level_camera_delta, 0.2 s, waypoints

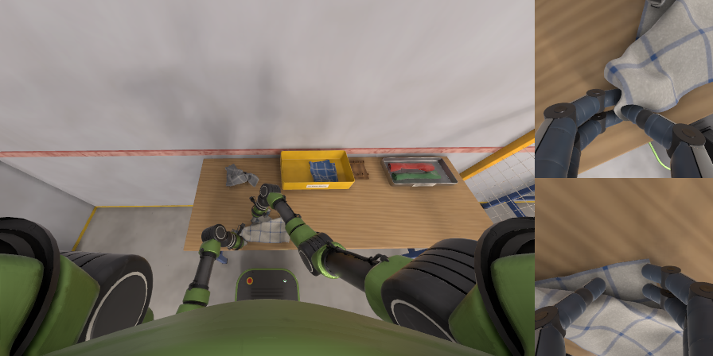R -35 955 336, 3 100 2, 76 -3 65, 37, tips 0 -28 146, 12 27 147, -12 27 147. L -141 942 228, 5 93 38, 83 17 -53, 0, tips 0 5 141, 12 -8 144, -12 -6 144. Base. Head 0 58. Camera 978, 0 85 53, 100 0 0

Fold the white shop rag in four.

R500510500500500500501t500500500i500500500m500500500 L500500500t500481488i500518491m500517492 B500500500
